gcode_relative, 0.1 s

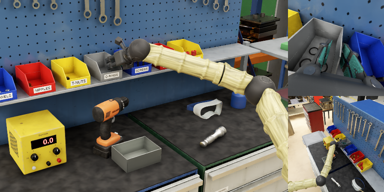R 839 -831 317, 62 -62 -47, -71 -71 0, 34. Camera 383 798 877, 18 -90 -39, -98 -20 2

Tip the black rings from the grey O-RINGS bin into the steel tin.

G91 G1 X0.1 Y-0.7 Z-0.5
